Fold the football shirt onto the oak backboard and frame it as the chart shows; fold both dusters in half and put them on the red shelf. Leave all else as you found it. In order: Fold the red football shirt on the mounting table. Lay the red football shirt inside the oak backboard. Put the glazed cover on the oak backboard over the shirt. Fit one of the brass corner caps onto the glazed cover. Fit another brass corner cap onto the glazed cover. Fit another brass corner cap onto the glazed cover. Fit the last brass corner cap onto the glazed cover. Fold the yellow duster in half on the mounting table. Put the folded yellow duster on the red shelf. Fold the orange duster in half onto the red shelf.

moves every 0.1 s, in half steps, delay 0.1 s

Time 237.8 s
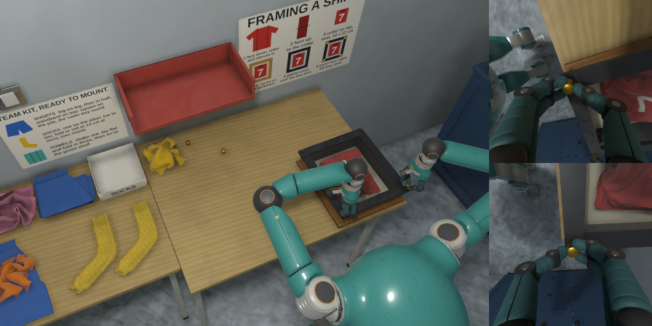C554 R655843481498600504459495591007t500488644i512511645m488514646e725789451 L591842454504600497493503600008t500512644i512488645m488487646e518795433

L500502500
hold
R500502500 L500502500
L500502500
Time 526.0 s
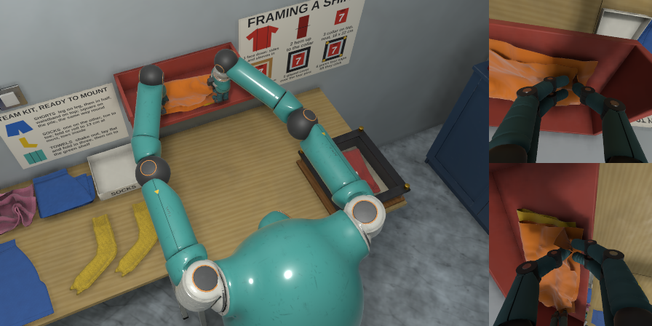C554 R477777533484592535538539416007t500488644i512512646m488512646e542746469 L420774516483590540412504453010t500514645i512488646m488487646e438743421

R506484488503500500500t500495501i500505500m500505500 L501486494501500502500t500504500i500496500m500496500
R510470483504500502500t500494500i500507500m500507500e527486512 L509468486t500508500i500492500m500492500
R513456478504500502500i500503500e530480510 L512456476503500500500t500503500i500497500m500497500
R515454476504500502500t500496500i500505500m500505500e530484510 L518456471504500502500t500505500i500494500m500494500
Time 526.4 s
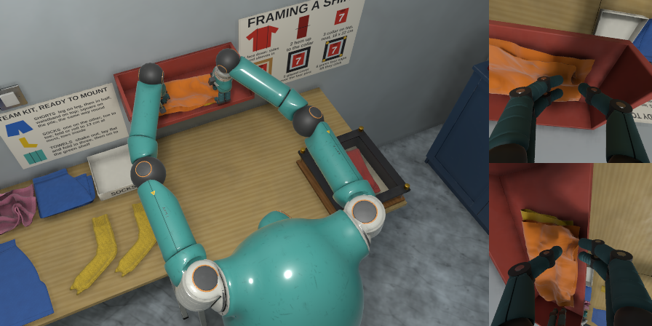C554 R479772530483591537537541417026t500478646i512521647m488521647e547745471 L421770514482590541412504453025t500522646i512480647m488480646e436741420

R513466478504500502500t500497500 L519466468
R513476480504500502500t500497500i500504500m500504500 L517476470t500504500i500496500m500496500
R514476482504500502500t500497500i500503500m500503500 L517474470t500503500i500497500m500497500
R512482483 L517482470500500500500t500503500i500497500m500497500
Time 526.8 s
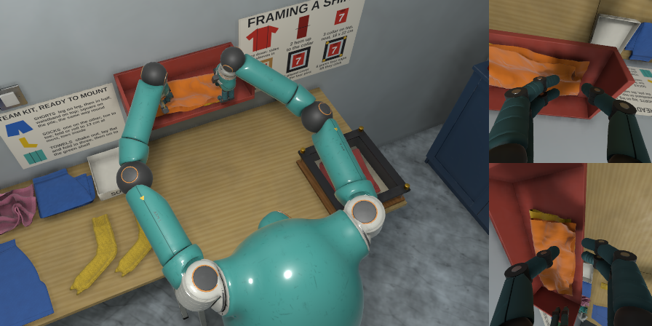C554 R481765526482590540537544418033t500474646i512525647m488525647e553742473 L424763508481589542412504453033t500525646i512476647m488476647e428739414

R511486484503500500500t500498500i500502500m500502500 L516488471
R508490487t500498500 L514492475500500500500t500502500i500498500m500498500
R507494490501500502500 L512494479
R504496495501500502500 L506498488500500500500
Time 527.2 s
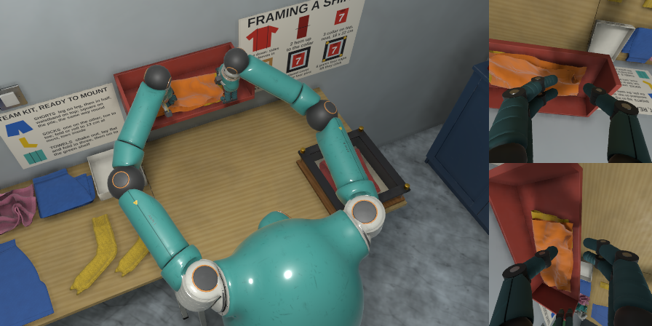C554 R484761522481589542536546419039t500471646i512527647m488527647e557742474 L428760501481588543412504453039t500529646i512473647m488473647e423738410

hold
R500500500
hold
hold
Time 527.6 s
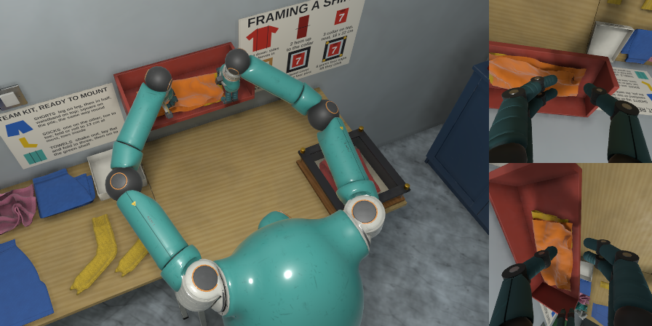C554 R484761521481588543536547419039t500471646i512528647m488527647e558742475 L428760500481588543412504453040t500529646i512472647m488472647e422738409

hold
L501498502
hold
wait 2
L494500509500494497500t500499500i500501500m500501500
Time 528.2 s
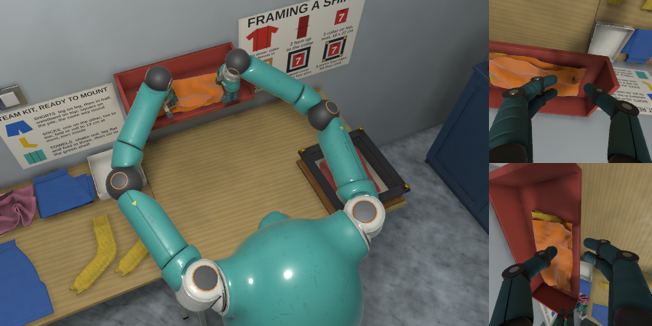C554 R484761521481588543536547419039t500471646i512528647m488527647e558742475 L428759500481588543412504453040t500529646i512472647m488472647e422738409

L487502520502488493500m500501500
L485506526504484492500t500496499i500503499m500503499
L482510529503480490500t500497500i500503500m500503500
L478514531503476490500t500495499i500503499
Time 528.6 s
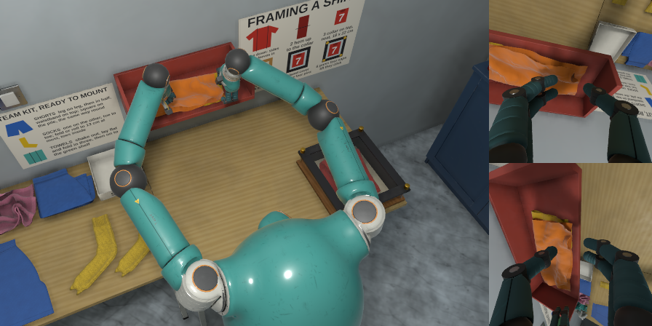C554 R484761521481588543536547419039t500471646i512528647m488527647e558742475 L426760504481589542416508446038t500528646i512473647m488473646e425738412

L477518532503474488500t500497500i500502500m500502500
L478524531505470486500t500497500i500502500m500502500
L482528529505470486500t500493498i500506499m500506499
L484530522503474488500t500499500i500501500m500501500
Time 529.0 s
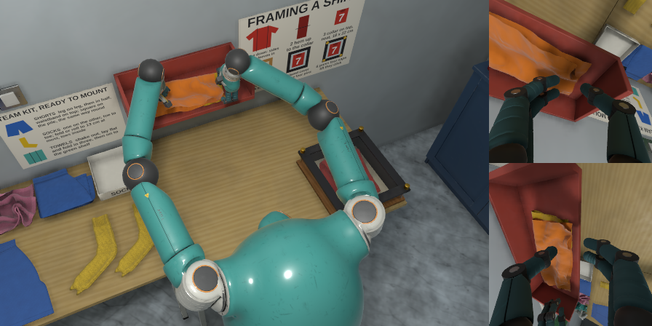C554 R484761521481588543536547419039t500471646i512528647m488527647e558742475 L421764511482589541429517431031t500523645i512476646m488476646e432739417

L488530517503478490500t500495499i500504499m500504499
L491530512504488495500t500502501i500500501m500501501
L494532509t500499500i500501500m500502500
L495528504t500503501i500500501m500500501
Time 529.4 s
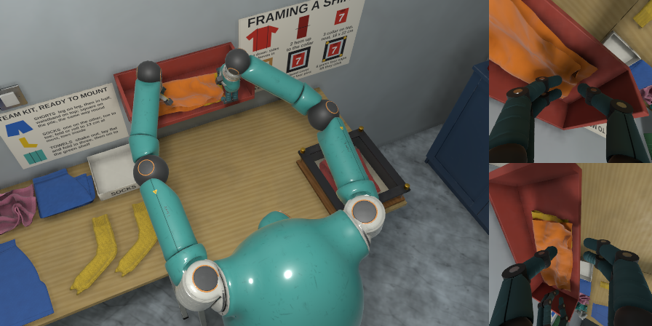C554 R484761521481588543536547419039t500471646i512528647m488527647e558742475 L419771515482590540442523422023t500519644i512480646m488480646e437741421

L500524503
L498514501
hold
hold
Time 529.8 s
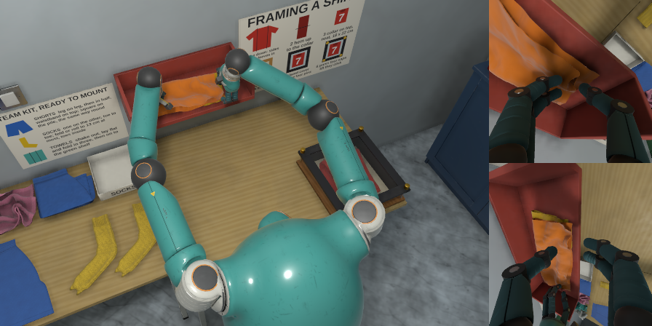C554 R484761521481588543536547419039t500471646i512528647m488527647e558742475 L418776515482590540442524422025t500522645i512479647m488479647e435744420

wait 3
L500506500
L498510501
L496514501
L497514502i500501500m500501500
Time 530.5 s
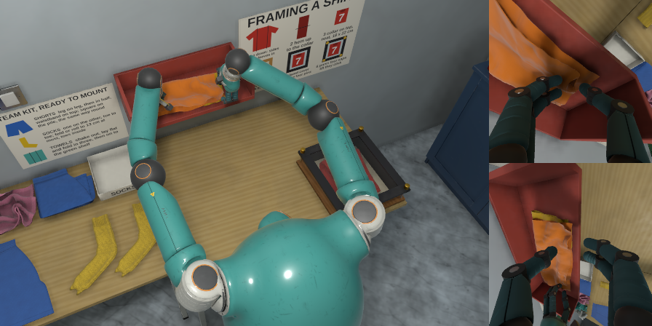C554 R484761521481588543536547419039t500471646i512528647m488527647e558742475 L418777515482590540442524422026t500522645i512479647m488479647e435745420

L498512501t500499500
L498508501
L498504501
L500502500
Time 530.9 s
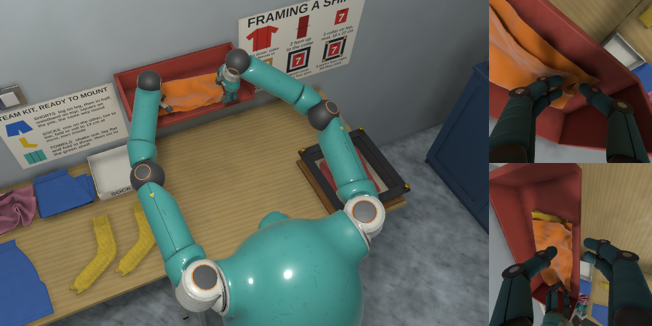C554 R484761521481588543536547419039t500471646i512528647m488527647e558742475 L417779516482590540442524422024t500521645i512480647m488480647e434746420

hold
Lt500498499i500502499m500502499
Lt500492498i500506498m500507498
Lt500487496i500510497m500510497
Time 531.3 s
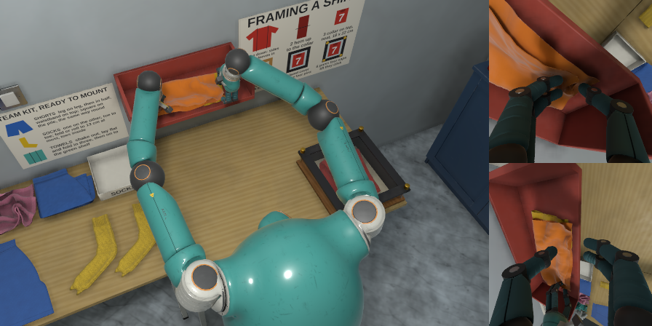C554 R484761521481588543536547419039t500471646i512528647m488527647e558742475 L417780516482590540442524422022t500520645i512481646m488481646e434746420

Lt500487496i500510497m500510497
Lt500485494i500513496m500512496
Lt500491496
Lt500491496i500509497m500509497
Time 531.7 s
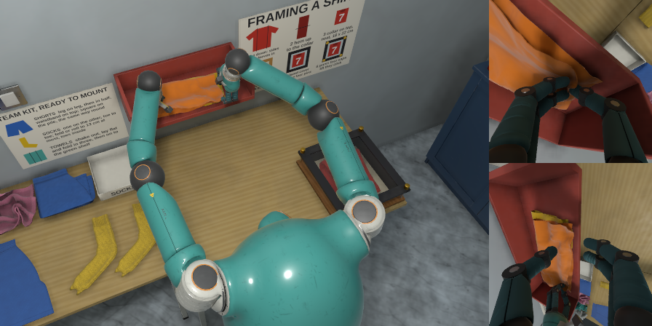C554 R484761521481588543536547419039t500471646i512528647m488527647e558742475 L417780516482590540442524422000t500506641i512491643m488492643e434746420

Lt500492497i500508498m500508498
Lt500487494i500512496m500511496
Lt500486493i500513495m500512495
Lt500485492i500514494m500513494
Lt500485492m500514494
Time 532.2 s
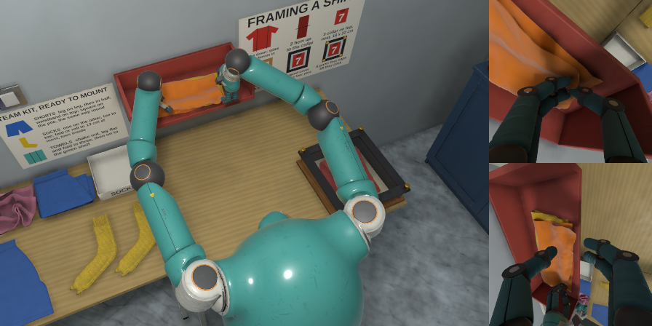C554 R484761521481588543536547419039t500471646i512528647m488527647e558742475 L417780516482590540442524422000t500506642i512493645m488494644e434746420

Lt500484492
Li500514493
Lt500484491i500515493m500514493
Lt500484491m500515493
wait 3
Li500516493
Lt500483491
L499500498
Lt500483490
Lt500482490i500516492m500516492
hold
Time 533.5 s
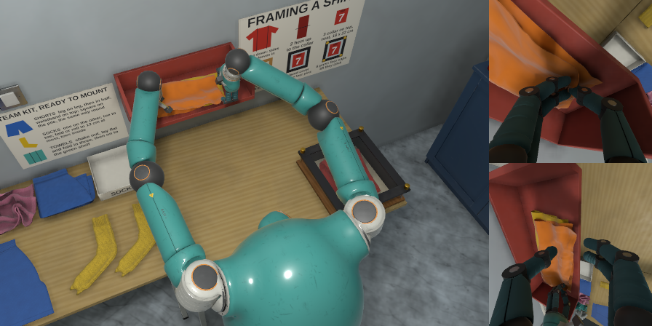C554 R484761521481588543536547419039t500471646i512528647m488527647e558742475 L417780516482590540442524422000t500505643i512493645m488494645e434746420

hold
L500496500
L499492498
L499490496
L498490494
L498494491
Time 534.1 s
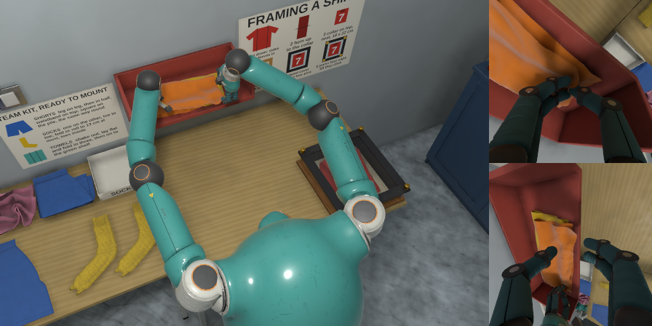C554 R484761521481588543536547419039t500471646i512528647m488527647e558742475 L417778515482590540442524422000t500505643i512493645m488494645e433746420

L499498488
L499502488
L497504490
L499506488
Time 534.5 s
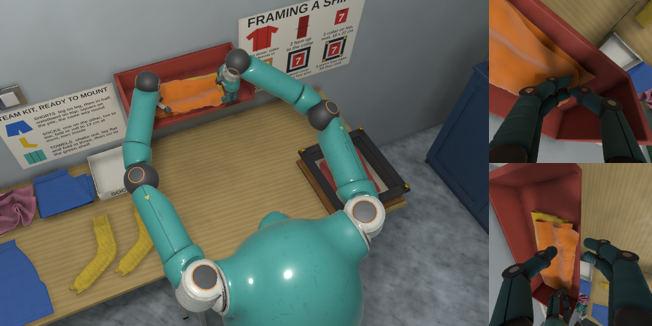C554 R484761521481588543536547419039t500471646i512528647m488527647e558742475 L417777513482590541442524422000t500505643i512493645m488494645e430746418

L498506491
L499504496
hold
hold
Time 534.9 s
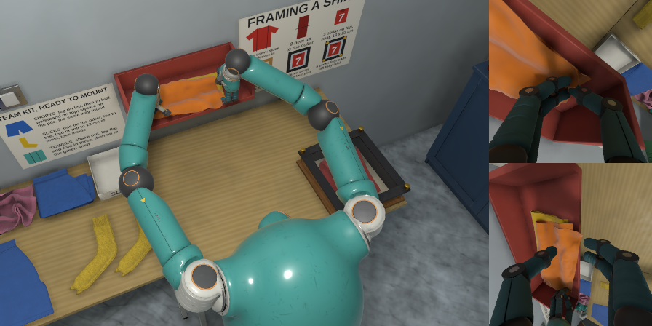C554 R484761521481588543536547419039t500471646i512528647m488527647e558742475 L416779511482590540442524422000t500505643i512493645m488494645e427747416

hold
R497510500507500502500i500501500m500501500
R496522498512500506500t500499500i500502500m500502500
R496532498515500506500
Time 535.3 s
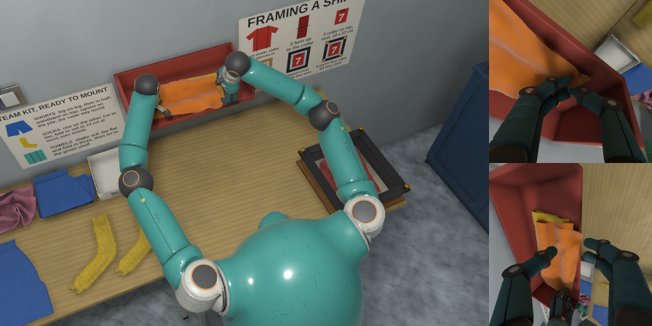C554 R483762521480586546536550421040t500471646i512528647m488528647e559743475 L416779511482590540442524422000t500505643i512493645m488494645e427747416

R494534499519500508500t500497500i500502500m500503500
R492540499521500512500i500502500m500502500
R491546502525500514500t500497500i500503500m500503500
R488552504527500512500
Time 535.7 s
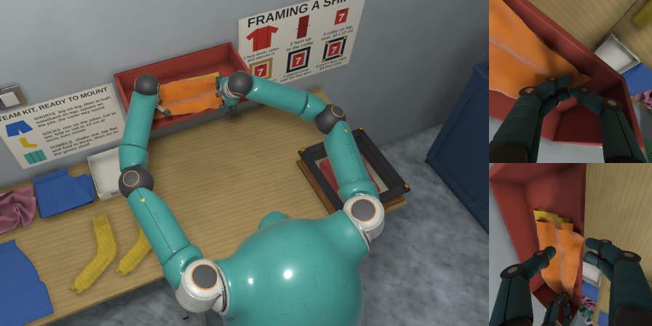C554 R482770521474577558532564430045t500468646i512530647m488530647e565750478 L416779511482590540442524422000t500505643i512493645m488494645e427747416

R486552508527500512500t500498500i500502500m500502500
R484548512521500512500
R483540518516500508500
R485524524509500506500
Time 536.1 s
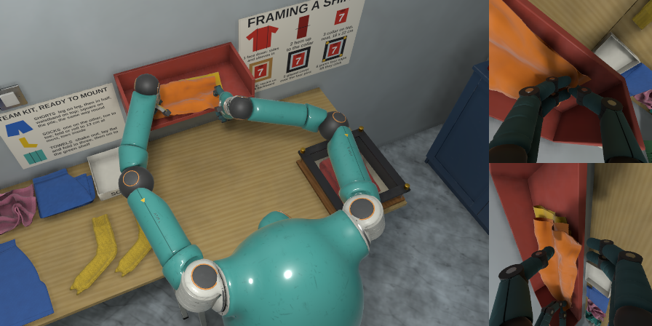C554 R479781524468563571526578443049t500466646i512532647m488532647e569759479 L416779511482590540442524422000t500505643i512493645m488494645e427747416

R488508524t500501500i500499500m500499500
R494496515t500505499i500497499m500497499
R498492504t500501500i500499500m500499500
R500492500t500504499i500497499m500497499
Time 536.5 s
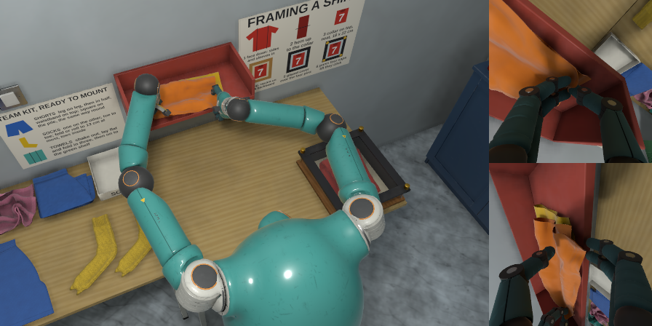C554 R476782528467560573525580445045t500469645i512531646m488531646e568762479 L416779511482590540442524422000t500505643i512493645m488494645e427747416

Rt500499500i500500501m500499500
hold
hold
R500502497499500498500t500501500i500498499
Rt500507499i500495499m500496500
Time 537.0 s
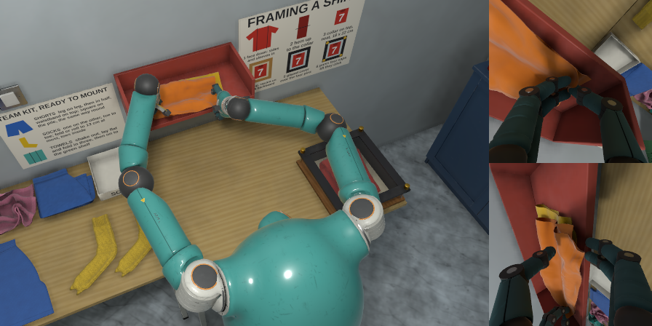C554 R477781528467560573525580445045t500468645i512531647m488530646e568761479 L416779511482590540442524422000t500505643i512493645m488494645e427747416

R500502497499500498500t500505500
R500502497496500498500t500503500m500497500
R500502497t500510497i500491498m500491498
R500502497497500500500t500504500i500496500m500496500
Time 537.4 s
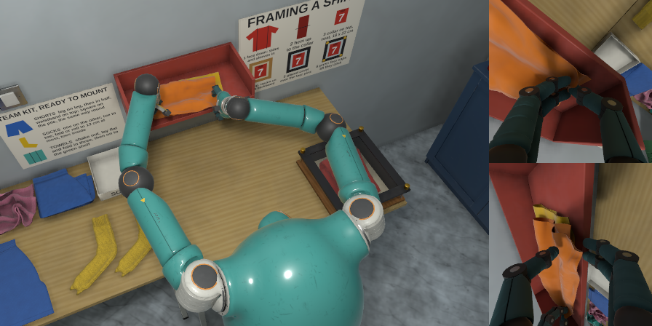C554 R477782527468562571526578443035t500474645i512526646m488526646e567761479 L416779511482590540442524422000t500505643i512493645m488494645e427747416

R500504497496500498500t500503501i500497501m500496501
Rt500501502i500498501m500498501
R500502497t500503501i500496501m500496501
R502504496499500498500t500503499i500497499m500497499
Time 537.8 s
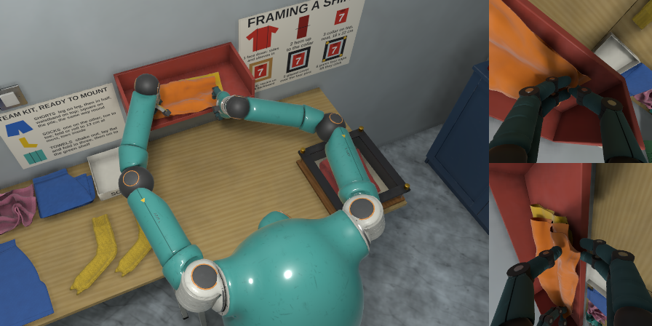C554 R477782527468564570526577442025t500479645i512521646m488521647e567761479 L416779511482590540442524422000t500505643i512493645m488494645e427747416

R503504498t500512496i500491497m500491497
R502504499t500504500i500495500m500495500
R500504497t500502501i500497501
R502504496t500500502i500499501m500498501
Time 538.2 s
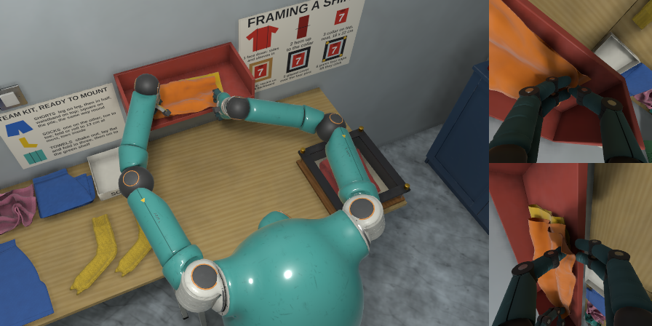C554 R477783526469564570527577442011t500486644i512515646m488515646e567761479 L416779511482590540442524422000t500505643i512493645m488494645e427747416

R502504496t500503501i500496501m500496501
R502504496t500502500i500498500m500498500
R502504496t500510496i500492497m500492497
R500504497t500505500i500495500m500495500
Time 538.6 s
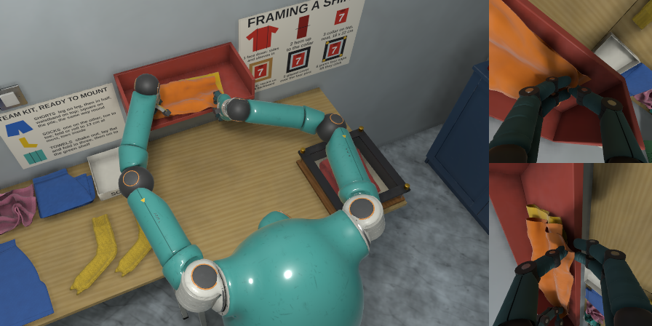C554 R478784525469564570527577442007t500488645i512512647m488512647e568762479 L416779511482590540442524422000t500505643i512493645m488494645e427747416

Rt500503501
R500502500t500501502i500498501m500498501
Rt500503501i500496500m500496500
Rt500504500i500500501m500495500
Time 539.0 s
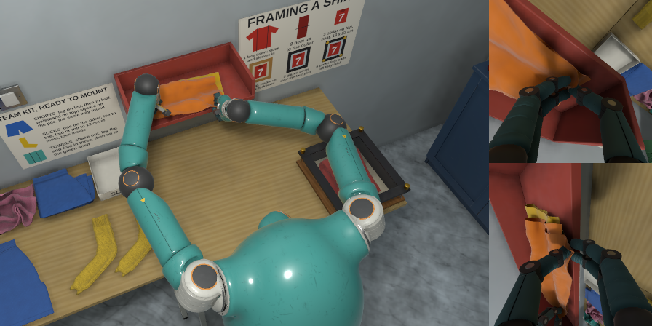C554 R478785525469564570527577442000t500493645i512508646m488507647e568762479 L416779511482590540442524422000t500505643i512493645m488494645e427747416

Rt500505500m500495500
Rt500506497i500495498m500495498
Rt500507496i500493497m500494497
Rt500507496
Rt500507497
hold
R500494503 L500496500
R500488503 L501494502
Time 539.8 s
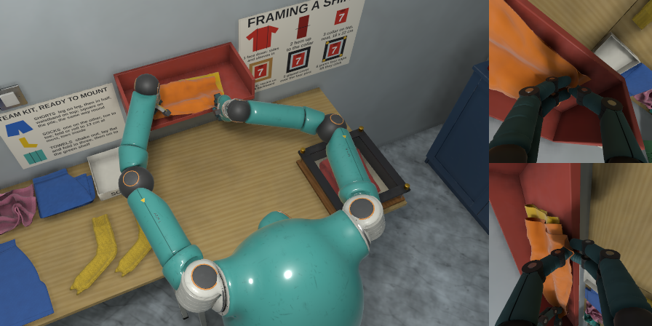C554 R478785525469564570527576441000t500495646i512507647m488506647e568762479 L416779511482590540442524422000t500505643i512493645m488494645e427747416

R501482504 L501490502
R499480506t500507497i500493498m500493498 L504490502
R500478507t500508496m500493497 L504488502
R500478510t500509496i500492497m500492497 L505488504
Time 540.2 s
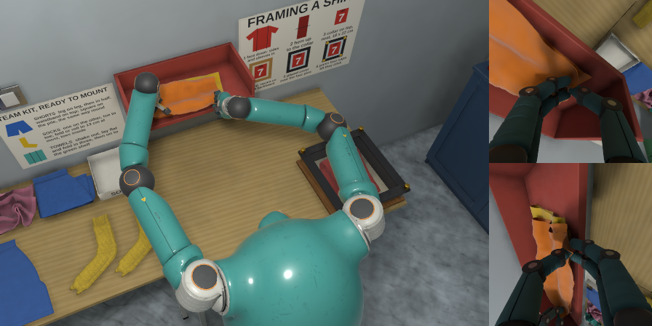C554 R478781526469564570527577441000t500495646i512507647m488506647e568760479 L417777511482590540442524422000t500505643i512493645m488494645e428746416

R502476516t500510496 L505488504
R503474520t500511495i500491496m500491496 L504486505
R501474522500500503500 L504486505
R501478522t500512494i500490495m500490495 L505488506
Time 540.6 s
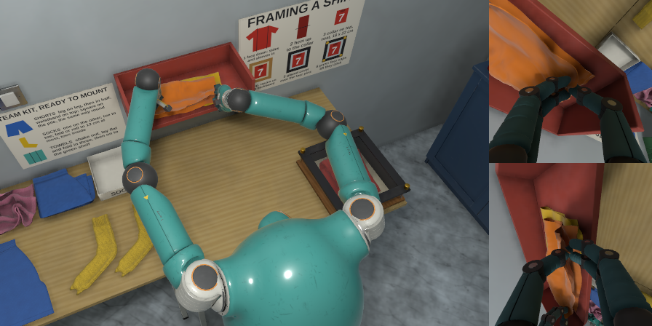C554 R478776529469564570527576441000t500495646i512506647m488506647e567757479 L418774512482590540442524422000t500505643i512493645m488494645e430744417

R501482522t500513493m500489495 L505492506
R501484522i500489495 L504492505
R500486520t500514493i500488495m500488495 L502492503
R500488517t500515492m500488494 L502494503
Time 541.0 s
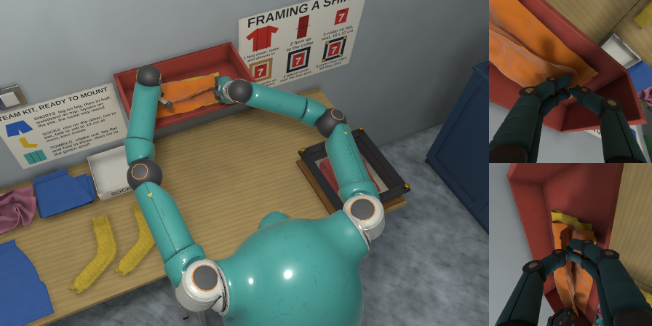C554 R479772534468564570526577441000t500496645i512506647m488505647e566755479 L419772513482590540442524422000t500505643i512493645m488494645e433742419

R500490513i500487494m500487494 L502498503
R501494512t500516491 L502498503
Rt500517490i500486493m500486493
Rt500518490
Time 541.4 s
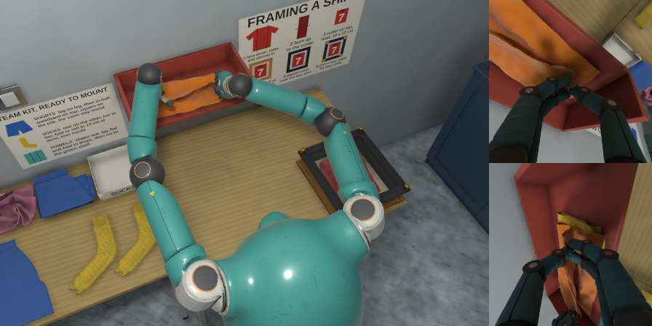C554 R479770537468564570526577441000t500496645i512506647m488505647e566754478 L419771514482590540442524422000t500505643i512493645m488494645e435741420

Ri500485493m500485493
Rt500519489m500484492
Rt500520489i500484492
Rt500520488m500483492
Rt500521487i500483491m500483491
Ri500482491m500482491
Rt500522486m500482490 L499502498
R503502498t500522486i500481490m500482490 L498504497
R507504492t500522486m500482490 L496506495i500517492
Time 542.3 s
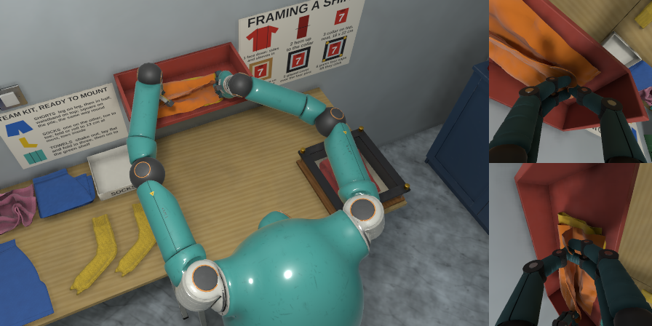C554 R479770537468564570526577441000t500498644i512505646m488503646e566754479 L419771514482590541442524422000t500505643i512493645m488494645e435742420

R510508490502500499500t500523486 L497508492
R511510492 L497510492
R510514493t500522486 L496514491
R510516493499500498500 L496516491
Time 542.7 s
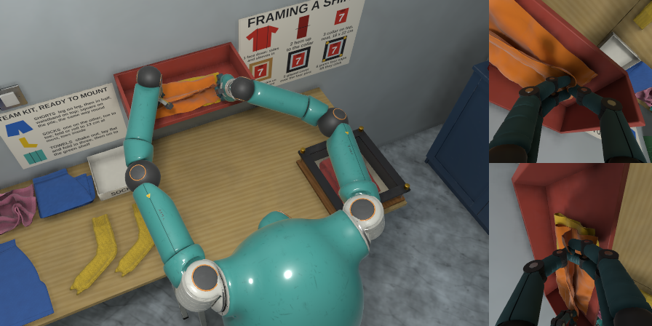C554 R480771535468564570527577442000t500498644i512505646m488503646e568755479 L419773513482590541442524422000t500505643i512492646m488494645e432743418

R510518493 L493518490
R509518496 L491518492
R509518498 L492518493
R508518501 L494518495m500517492
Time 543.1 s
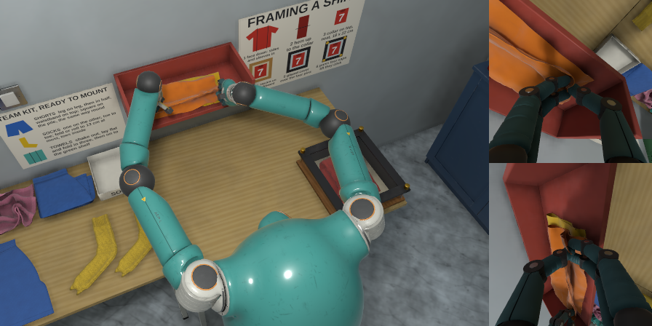C554 R481775533468564569527576442000t500498644i512505646m488503646e570757479 L419776511483590541442524422000t500504642i512492646m488494645e428745416

R507514502 L492514496
R505512504 L492510496
R505506504 L492506496t500483490
Li500519490
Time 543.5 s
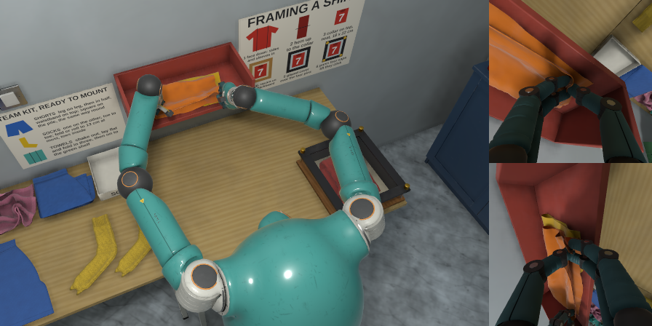C554 R481778532468564569527576442000t500498644i512505646m488503646e571759480 L419779511483590541442524422000t500504642i512491646m488494646e426747415

hold
hold
R508500504 L493504498498498504500
R510500503500504500500
R508500501 L498502497i500520490
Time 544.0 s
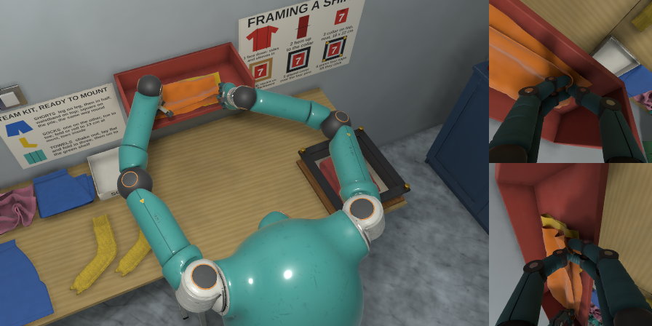C554 R482778532468564569527576442000t500498644i512505646m488503646e571759480 L419779511482590540442523422000t500503642i512491647m488494646e426747415

R506500498 L499502498
R506500498502502499500 L496502498
L496502498
L494502495t500489494i500515493m500512494
